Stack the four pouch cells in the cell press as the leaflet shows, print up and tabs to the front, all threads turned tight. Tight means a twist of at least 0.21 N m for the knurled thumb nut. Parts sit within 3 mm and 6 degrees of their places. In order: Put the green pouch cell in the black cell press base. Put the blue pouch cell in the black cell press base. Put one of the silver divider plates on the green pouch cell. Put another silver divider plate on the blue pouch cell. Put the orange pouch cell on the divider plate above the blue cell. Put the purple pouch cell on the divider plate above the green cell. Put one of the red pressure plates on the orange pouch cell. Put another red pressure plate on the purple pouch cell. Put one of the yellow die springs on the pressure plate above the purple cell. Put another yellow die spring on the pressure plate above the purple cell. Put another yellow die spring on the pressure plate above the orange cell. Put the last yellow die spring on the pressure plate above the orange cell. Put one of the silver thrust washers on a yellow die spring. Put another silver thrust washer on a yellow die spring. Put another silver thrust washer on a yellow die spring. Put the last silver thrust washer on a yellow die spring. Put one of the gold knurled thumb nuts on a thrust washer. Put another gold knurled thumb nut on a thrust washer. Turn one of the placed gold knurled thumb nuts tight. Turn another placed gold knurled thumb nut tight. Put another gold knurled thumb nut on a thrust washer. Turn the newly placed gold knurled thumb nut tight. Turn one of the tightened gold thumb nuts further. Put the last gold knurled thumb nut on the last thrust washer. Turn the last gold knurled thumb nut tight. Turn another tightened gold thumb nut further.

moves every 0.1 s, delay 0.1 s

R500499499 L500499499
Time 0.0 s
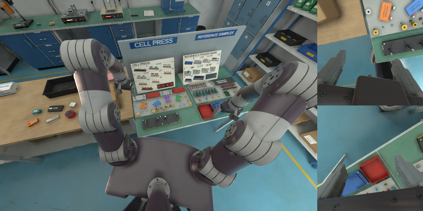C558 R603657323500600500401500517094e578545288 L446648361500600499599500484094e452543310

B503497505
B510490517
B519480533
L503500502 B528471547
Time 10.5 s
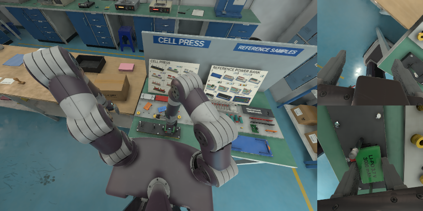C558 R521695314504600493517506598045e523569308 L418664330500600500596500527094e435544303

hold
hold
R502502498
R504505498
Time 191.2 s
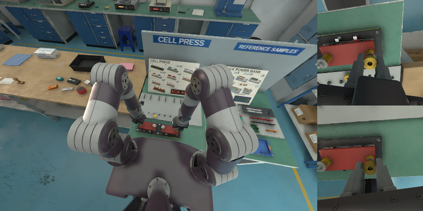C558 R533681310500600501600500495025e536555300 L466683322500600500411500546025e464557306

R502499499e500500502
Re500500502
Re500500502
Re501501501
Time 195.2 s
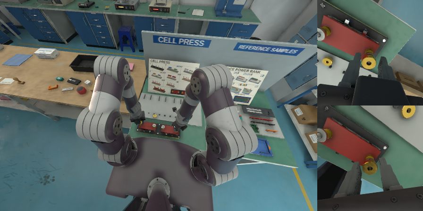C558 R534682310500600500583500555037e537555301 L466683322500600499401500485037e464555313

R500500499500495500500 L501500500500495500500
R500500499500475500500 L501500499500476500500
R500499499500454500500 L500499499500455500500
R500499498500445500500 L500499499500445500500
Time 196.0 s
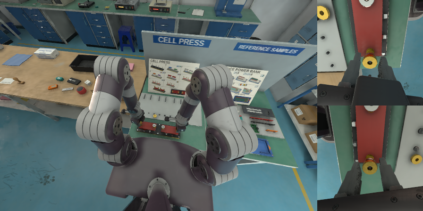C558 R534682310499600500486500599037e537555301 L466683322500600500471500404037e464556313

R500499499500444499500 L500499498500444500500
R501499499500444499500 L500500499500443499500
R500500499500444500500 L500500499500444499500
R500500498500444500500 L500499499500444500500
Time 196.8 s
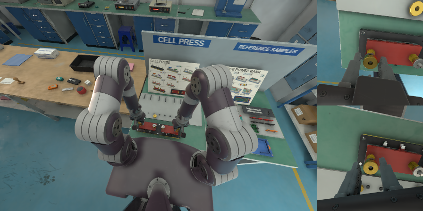C558 R534682311500600500404500471037e537555301 L466683322500600500599500487037e465556312

R500500499500443500500 L500500499500444500500
R500499499500444500500 L500499499500444500500
R500499499500444500500 L500499498501444500500
R500499499501444500500 L500499498501444500500
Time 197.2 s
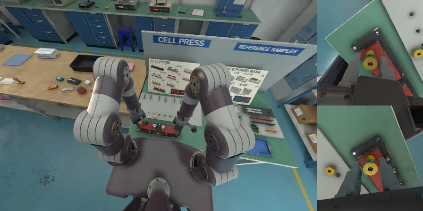C558 R534682310500600499461499408037e536555302 L466683322500600500574500567037e464556311

R500499499501444500500 L500499499500443500500
R501499500500444499500 L501499499500443500500
R501499500500444499500 L501499499500444500500e500501494
R500499500500444500500 L500500499500444500500
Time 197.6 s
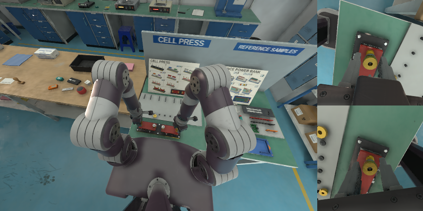C558 R534682310501600500545499411037e536555302 L466682322499600500497500600037e464556309

R500499499500444500500 L500499499501443500500
R500499499501444500500 L500499499501443500500
R500499499501448500484 L500499499500447499484
R500499499500468500500 L501499499500467499500
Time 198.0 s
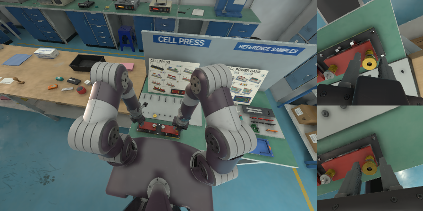C558 R534681310500600500597500475034e536555301 L466682322500600500422500563037e464556307

R501499498500489500500 L501499499500489500500
R501499498500499500493 L500499500500499500493
hold
hold
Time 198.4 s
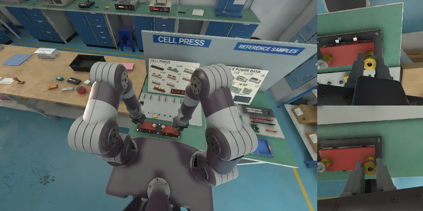C558 R533681311500600501600500495025e536555301 L466682322500600499411501546025e464556307

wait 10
Re501500497
Re503501491
Re506503481
Re509506470
Re500499502
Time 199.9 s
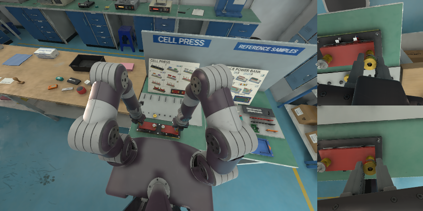C558 R533681311500600501600500495025e536555301 L466682322500600499411501546025e464556307

Re499499502 Le501501497
Re513510457
Re512508462
Re511508462
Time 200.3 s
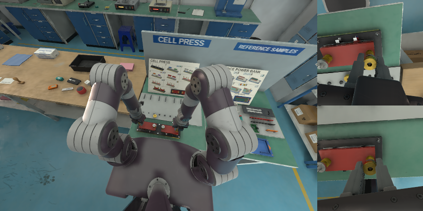C558 R533682311500600501600500495025e536555301 L466682322500600499411501546025e463557306

Re511508462
Re511508462
Re511508462
Re511508462
Re511508462
Re511508462
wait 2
R501499498499525500500 L500499500501525501500
R501499498499549500500 L500500500501549501500
R501499498500557500500 L500500500501557500500e501499505
R501499498500557500500 L500500500500558500500
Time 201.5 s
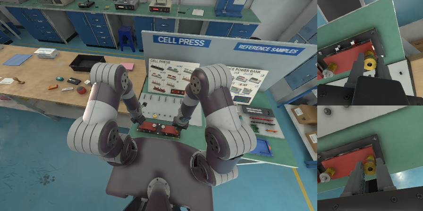C558 R534682310500600500592500460025e537555302 L466682322500600499433500574025e464556306

R501499498500557500500 L501500500500558500500
R501499498500556500500 L501500499500558500500
R500499498500556501500 L501500499500558501500
R500499498500556501500 L501500499500558501500
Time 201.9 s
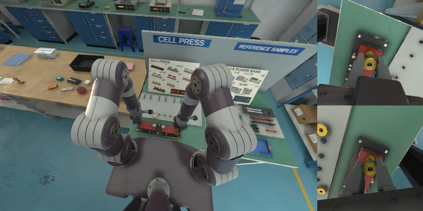C558 R534681310500600500529500404025e537555301 L466682322500600500512500599025e464555310

R500499499500556500500 L501500498500558500500
R500499499500557500500 L501500498500559500500
R500499499500557500500 L500500498500558500500
R500499499500556501500 L500500497500558500500
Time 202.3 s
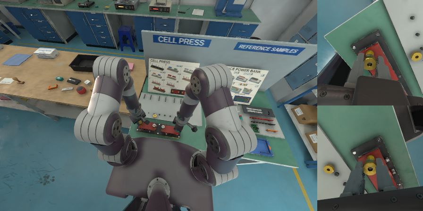C558 R534681310500600500446500416025e536555301 L466682323500600501584500555025e465555312

R501499499500556501500 L500500497500558501500
R501499499501556500500 L499500497500558501500
R501499500500556500500 L499500497500558501500
R501499500500556500500 L499500497500557502500
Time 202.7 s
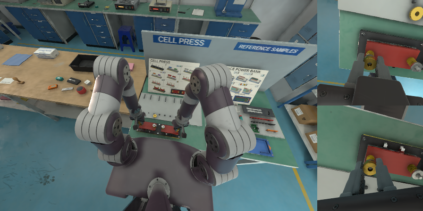C558 R534681310500600500401500487025e536555302 L466682323501600501596499472025e464555312

R501499500501556500500 L498500497500557502500
R501499500501556500500 L498500498500558502500
R502499500501557500500 L497500498500558502500
R502499499501557500500 L497500498500558502500
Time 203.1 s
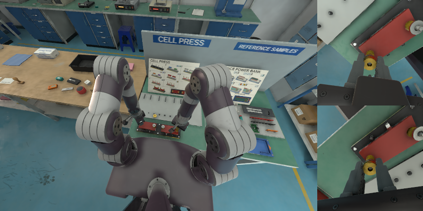C558 R533681310500600499425500566025e536555302 L467682323502600500541499409025e464555313

R502499499500556500500 L497500499501558502500
R502499499500556500500 L497500499501558502500
R502499499500556499500 L497500500501558502500
R502499499500554499500 L497500500501556502500
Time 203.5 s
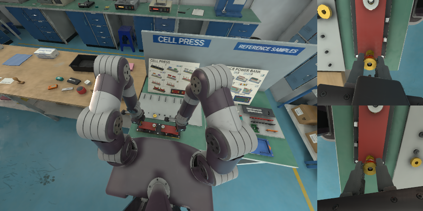C558 R533681310499600500503500600025e536555301 L467682322502600499457500410025e464555314

R502499498500546499500 L497500500502547501500
R502499498500535500500 L498500501501536501500
R502499498500519500500 L498499501501521501500
hold
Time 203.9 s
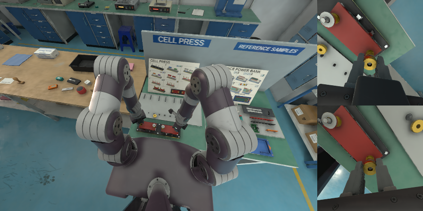C558 R533682311499600501566500575025e536555301 L466682322501600499409500458025e464555314

R501499498499500499500
hold
hold
L500499499500500500500
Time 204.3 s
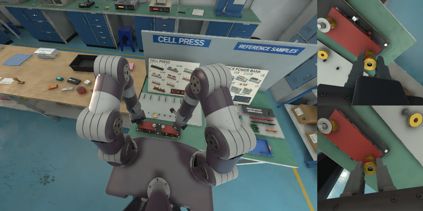C558 R533681310500600500571500571025e536555302 L466682322501600499407500464025e464555313

hold
hold
hold
R501499498500499500514 L500499499500500500514
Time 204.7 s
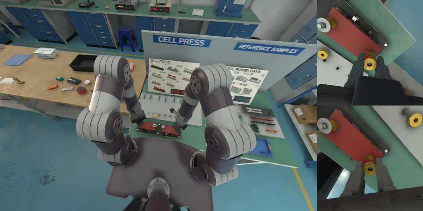C558 R533681310500600500570500571025e536555302 L466682322501600499407500464025e465555313

hold
hold
hold
hold
hold
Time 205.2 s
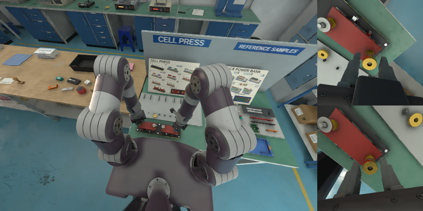C558 R534681310500600500570500571039e536555302 L466682322501600499407500464039e465555313

hold
hold
L500499499501501501500
hold
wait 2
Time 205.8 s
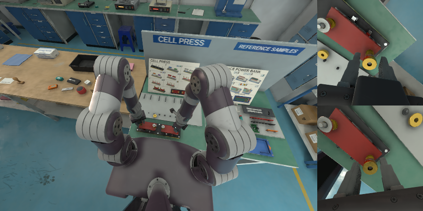C558 R534681310500600500570500572039e536555302 L466682322500600499406500465039e465555313

L500500499
hold
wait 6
L500497499
L500486499
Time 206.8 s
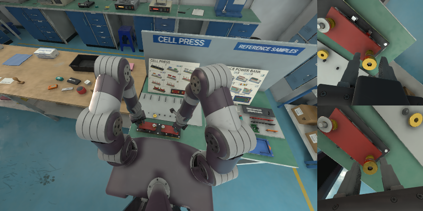C558 R534681310500600500570500572039e536555302 L466682322500600499406500465039e465555313

L499475501
L500476504
L500482506
L501485507
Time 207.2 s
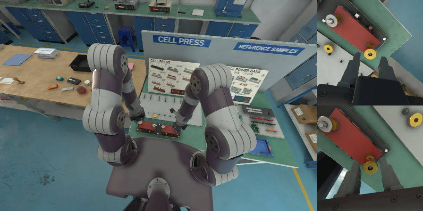C558 R534681310500600500570500572039e536555302 L466673323500600500406500465039e465547314

L502485507e498489488
L503483507e498491477
L503482516
L504485536e501501490
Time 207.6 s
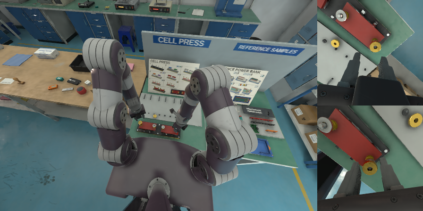C558 R534683310500600500570500572039e536556301 L467669327503600500407503465039e464543313

L508493550
L508498550e507518505
L507497543e508518504
L507498540e508521500
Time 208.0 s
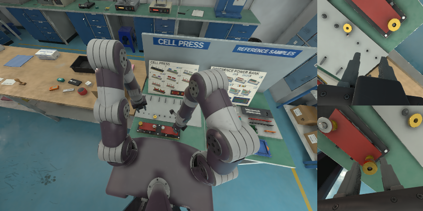C558 R534686310500600500570500572039e536559301 L469670342505600500407505465039e464546317

L508496543e509522502
L508497545e509523503
Le509523503
Le509523503
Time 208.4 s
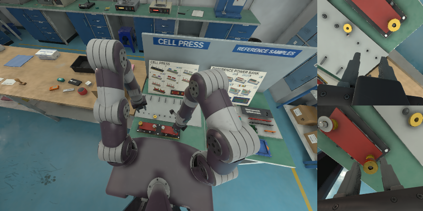C558 R534685310500600500570500572039e536559302 L469669342506600501407506465039e464546317

Le509523503
L500499498500500500500
hold
hold
